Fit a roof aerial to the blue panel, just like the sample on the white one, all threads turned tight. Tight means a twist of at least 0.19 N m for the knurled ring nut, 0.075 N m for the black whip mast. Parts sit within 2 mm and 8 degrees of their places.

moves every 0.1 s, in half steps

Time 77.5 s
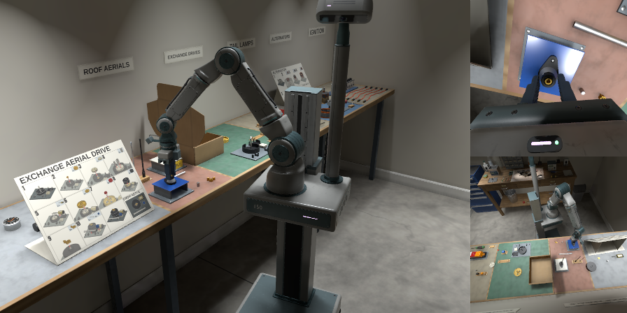C523 R432678633500600501529499596033e495558627

hold
hold
hold
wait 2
R500500500500546500500
R500498500498592500500
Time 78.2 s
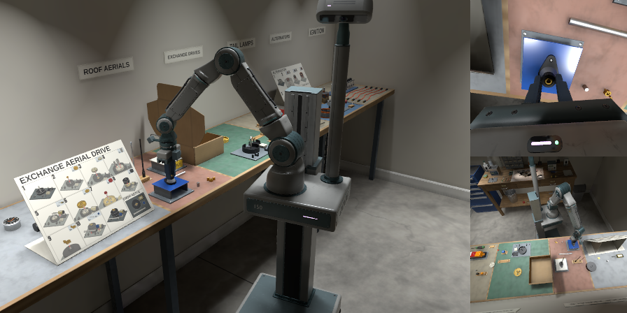C523 R432678633501600501549499587024e495558626

R500498500498614500500
R500498500500614500500
R500498500500616500500
R502498500500616500500
R502498500500614500500
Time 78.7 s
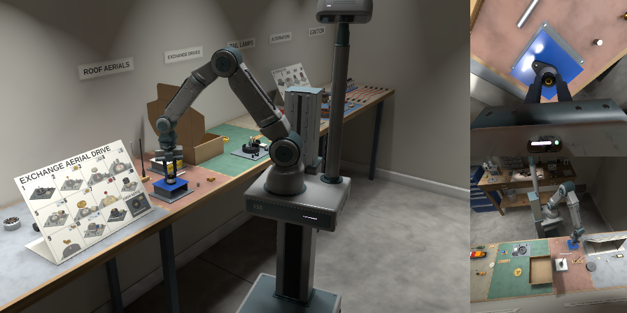C523 R432678633501600500600499503024e493558618

R502498500500614500500
R502498500500616500500
R501498498500616500500
R501498498500614500500
R501498498500614500500
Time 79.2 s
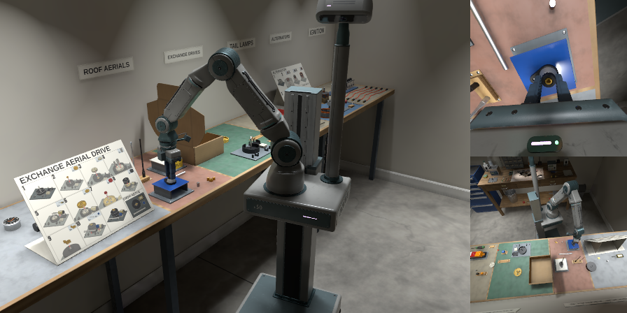C523 R432679634500600500563499422024e490558609

R501498498500614500500
R501498498500614500500
R501498498498614500500
R501498498498614500500
R501498498498616500500
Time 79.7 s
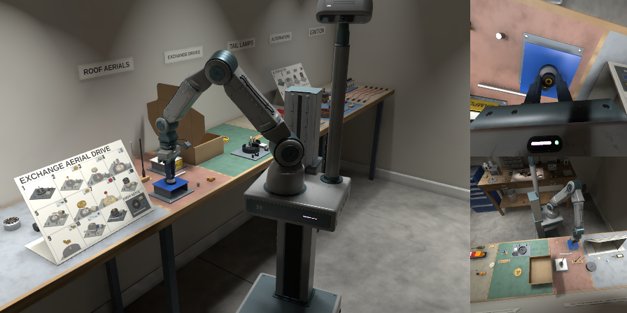C523 R432679634500600500457500410024e488560601

R501498498498616500500
R501498498498614500500
R501498498498614500500
R501498496498614500500
R501498496498614500500
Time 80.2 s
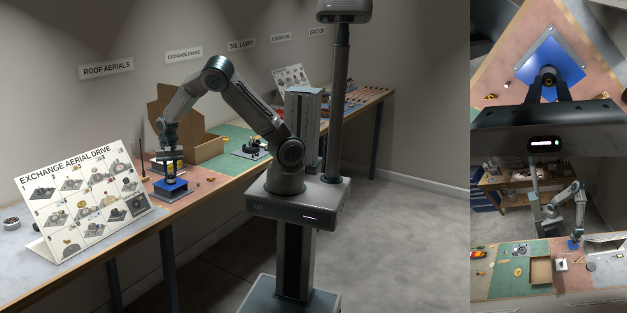C523 R432679634499600500402500480024e485563591

R499498496498614500500
R499498496498616500500
R499498496498616500500
R499498496498614500500
R499498496498614500500
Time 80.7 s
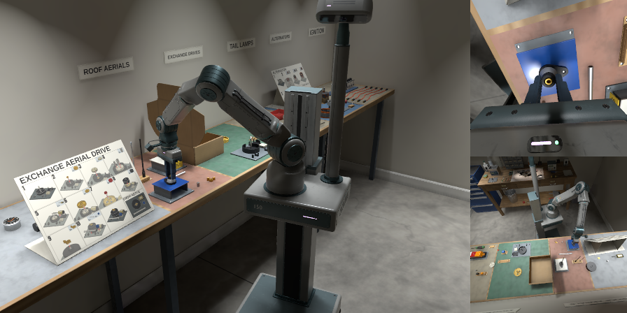C523 R432679634500600501440499580024e481569580

R499498496498614500500
R499498496500614500500
R499498496500614500500
R499498496498616500500
R501498496498608500500e485540462
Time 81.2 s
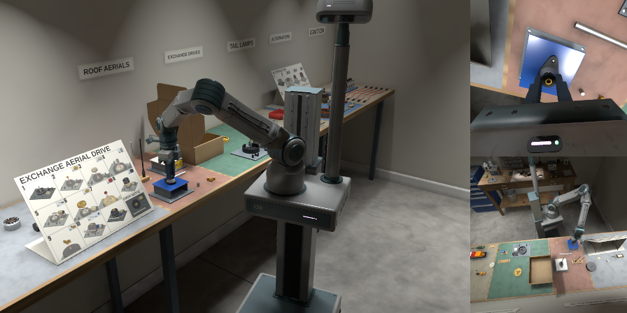C523 R432679634500600501538499593024e478578570

R499498496500568500500
R499498496500526500500
hold
hold
R500500500500500500500
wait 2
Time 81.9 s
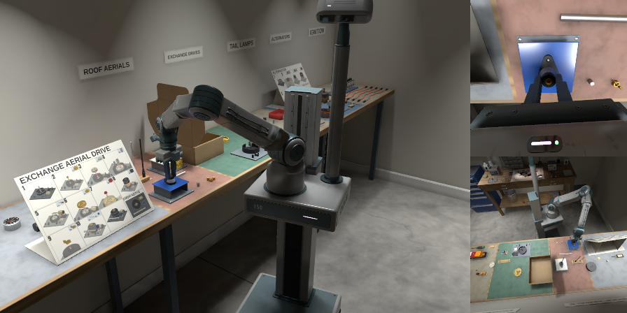C523 R432679634500600501557499582024e476582567

R500500498
R500500500500500500500
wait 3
R500500500500500500510
R500500500500500500509
hold
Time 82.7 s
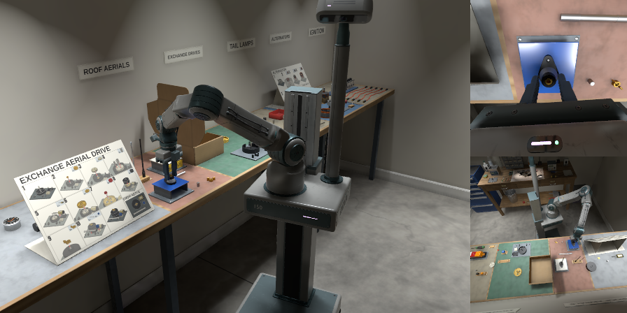C523 R432679634500600501557499582033e476582567

R501500498500488498500
R501500498500472498500
R500500498500444500500
R500500500500414500500
R500498500500394500500
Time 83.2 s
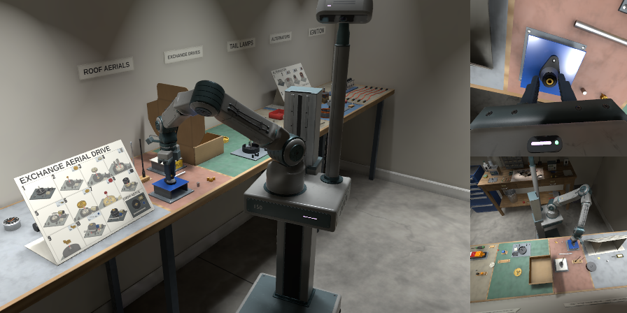C523 R432679634500600501522499598033e477578570

R500498500500386500500
R500498500500386500500
R500500500500386500500
R500500500500388500500
R500500500500388500500
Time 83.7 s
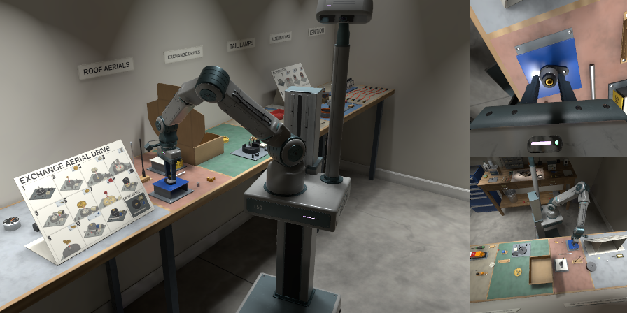C523 R432679634500600500429500570033e481569581

R500498500500386500500
R500498502500386502500
R500500500500386500500
R500500500502388500500
R500500500502388500500
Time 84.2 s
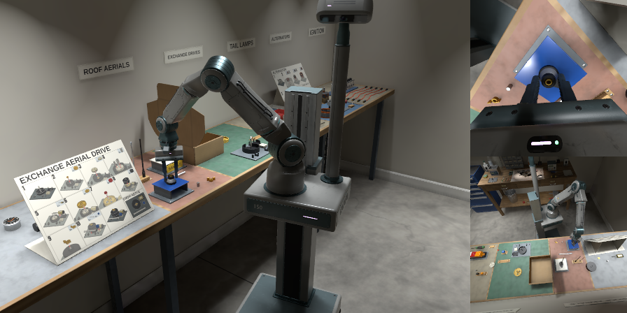C523 R432679633500600500401500487033e485563592

R502500500500386500500
R500500502500386500500
R500498500500388500500
R500498500500388500500
R500500500500386500500
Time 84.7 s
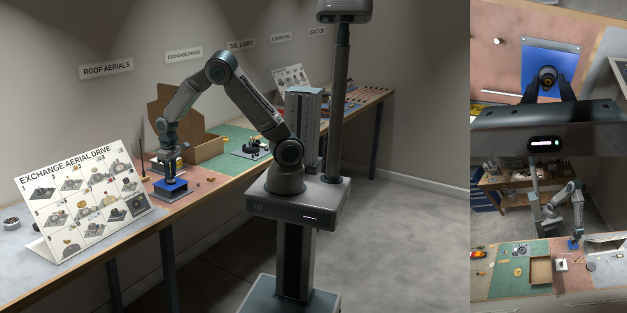C523 R432678633500600499468499405033e488560602

R500500502502386500500
R500500500502386500500
R502500500500388500500
R500500500500388500500
R500500500500388500500
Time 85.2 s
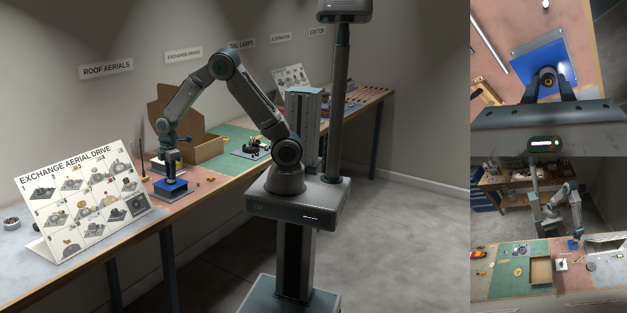C523 R432679634500600499555499417033e491558611

R500500500502386500500
R500500502500386500500
R502500500500386500500
R500500500500388500500
R500500500502388500500
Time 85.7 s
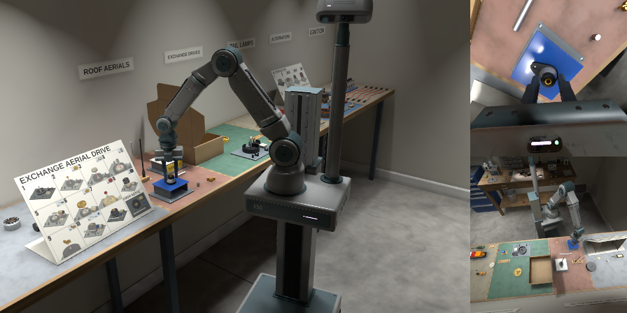C523 R432679633501600500599499513033e493558619

R500500502500388500500
R502500500500386500500
R502500500500386500500
R500500500500386500500e510506541
R500500500500416500500e510508543
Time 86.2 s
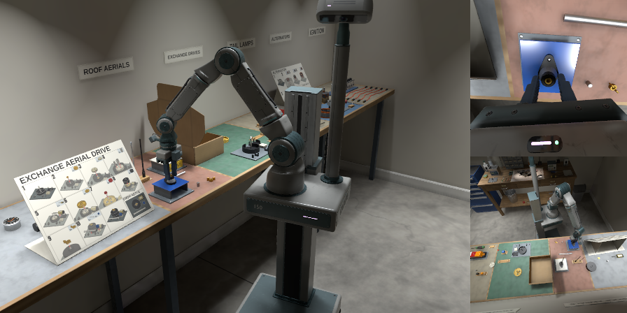C523 R432679633500600500541499591033e495558628

R499500502500460500500
R500500500500490500500
R500500498500498500467
hold
hold
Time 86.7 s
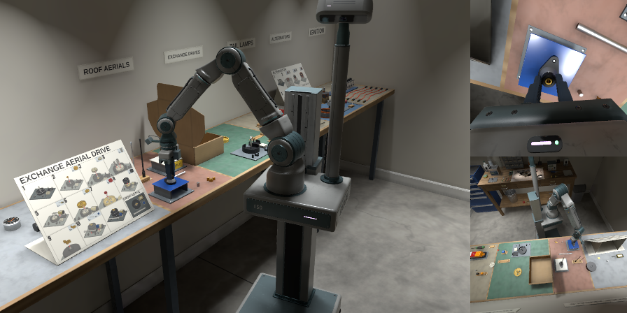C523 R432679633500600500523500597025e496559631

hold
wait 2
R500500500500546500500
R500500500500592500500
R500500500500614500500
R500500500500616500500
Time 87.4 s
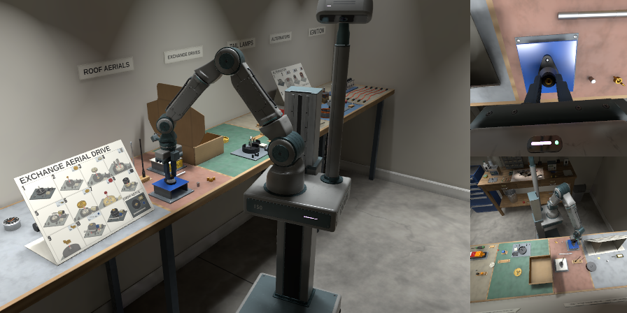C523 R432679633501600500568499573025e495558626

R500500500500616500500
R500500500500616500500
R502500500500614500500
R502498500500614502500
R502498500500614502500
